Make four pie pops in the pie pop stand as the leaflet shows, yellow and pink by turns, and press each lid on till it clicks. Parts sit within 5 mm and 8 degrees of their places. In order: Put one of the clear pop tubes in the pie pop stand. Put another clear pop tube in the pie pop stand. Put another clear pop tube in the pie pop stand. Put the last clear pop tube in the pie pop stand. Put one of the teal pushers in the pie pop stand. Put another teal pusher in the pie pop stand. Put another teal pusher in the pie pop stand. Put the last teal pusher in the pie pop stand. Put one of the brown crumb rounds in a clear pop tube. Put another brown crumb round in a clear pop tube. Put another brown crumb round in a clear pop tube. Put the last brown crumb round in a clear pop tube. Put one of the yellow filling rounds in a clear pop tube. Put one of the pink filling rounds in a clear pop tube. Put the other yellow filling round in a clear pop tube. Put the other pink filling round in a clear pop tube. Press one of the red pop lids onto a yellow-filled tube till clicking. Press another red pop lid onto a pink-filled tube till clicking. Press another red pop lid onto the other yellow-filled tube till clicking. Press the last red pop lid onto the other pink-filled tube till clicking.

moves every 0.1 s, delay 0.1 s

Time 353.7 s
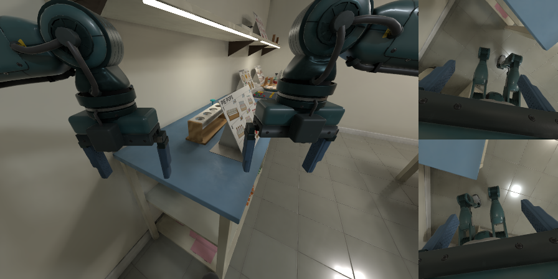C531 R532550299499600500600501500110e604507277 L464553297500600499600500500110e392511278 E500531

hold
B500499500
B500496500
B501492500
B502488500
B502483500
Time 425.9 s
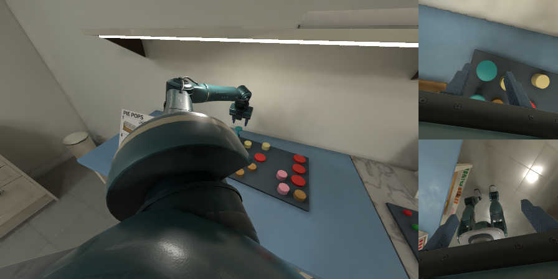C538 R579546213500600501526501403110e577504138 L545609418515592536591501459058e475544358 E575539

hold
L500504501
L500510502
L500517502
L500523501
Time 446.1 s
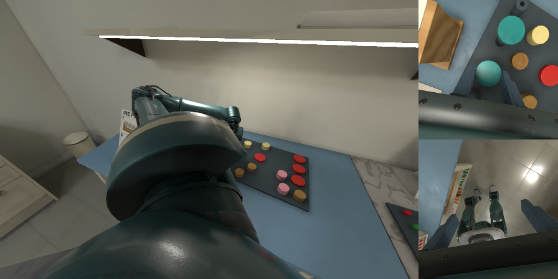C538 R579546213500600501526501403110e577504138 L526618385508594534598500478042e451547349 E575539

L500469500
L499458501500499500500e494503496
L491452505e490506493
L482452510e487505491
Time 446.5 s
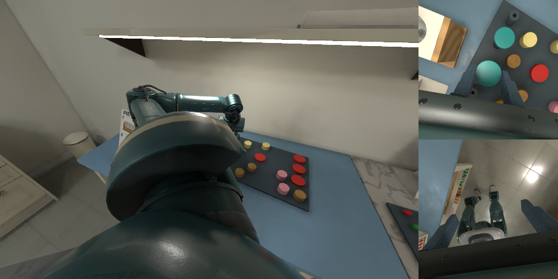C538 R579546213500600501526501403110e577504138 L525603385508594534598500479042e447548347 E575539

L473454515500498501500e486505490
L467458517500496501500
L463461519500495500500
L461465520500495500500
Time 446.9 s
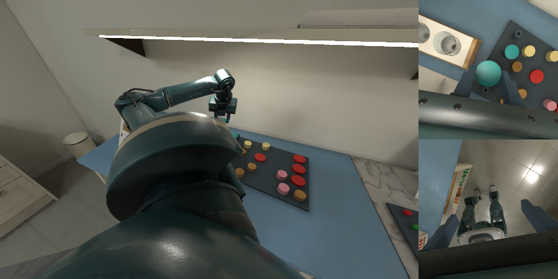C538 R579546213500600501526501403110e577504138 L510583393506594534599499483042e441550342 E575539

L458472522500495501500
L455480524500494501500e490503491
L452490525500494501500e490506490
L451499526500494500500
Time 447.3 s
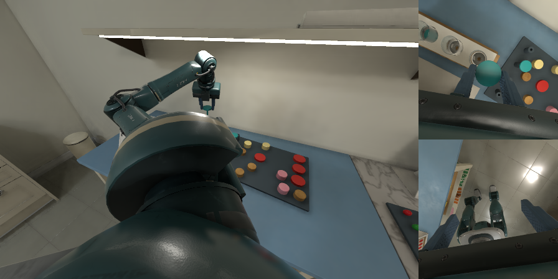C538 R579546213500600501526501403110e577504138 L491576403503594534600500491042e437551338 E575539

L452504525500494501500
L456505522500494501500
L468503517501496500500
L480502511501497500500e499503499
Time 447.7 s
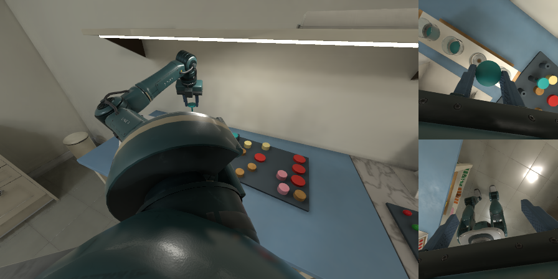C538 R579546213500600501526501403110e577504138 L476578411501594534600500497042e433550335 E575539

L491501505
hold
hold
hold
L499506500
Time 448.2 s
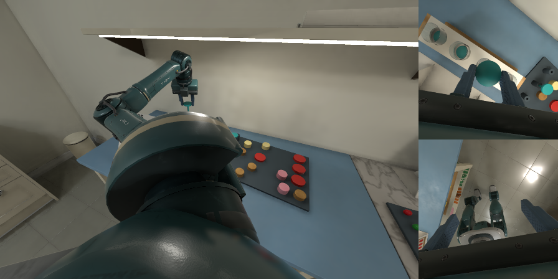C538 R579546213500600501526501403110e577504138 L474578413500594535600500499042e433551335 E575539

L497513499
L496524499
L497532499
L499537500e497511494
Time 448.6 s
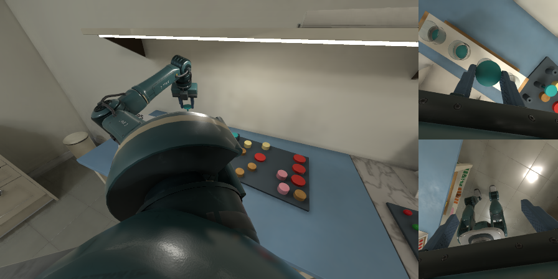C538 R579546213500600501526501403110e577504138 L473585412500594535600500499042e431552332 E575539

L500536500e499512496
L500532500e499510496
L500525499
L500515499
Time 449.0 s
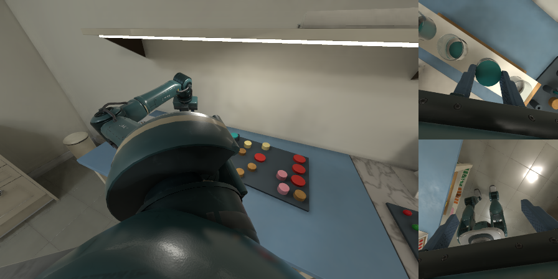C538 R579546213500600501526501403110e577504138 L473599412500594534600500499042e431557331 E575539

L500506500500500500516
L500501500
L500500500
hold
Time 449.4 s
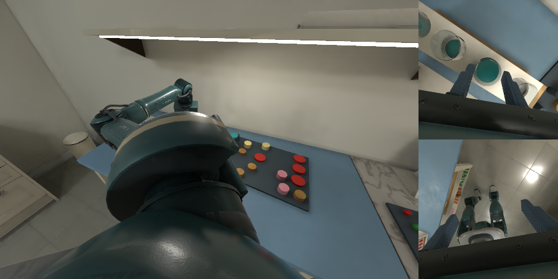C538 R579546213500600501526501403110e577504138 L473602412500594535600500499057e431557331 E575539

hold
hold
L500493500
L504486499
L518479497500502500500
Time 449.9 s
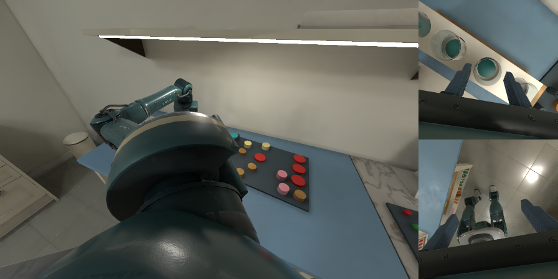C538 R579546213500600501526501403110e577504138 L473600412500594535600500499058e431556331 E575539

L534476495500503500500e511494514
L547480493500506500500e516497518
L553486492500509500500e518496519
L555493491499511500500e520494520
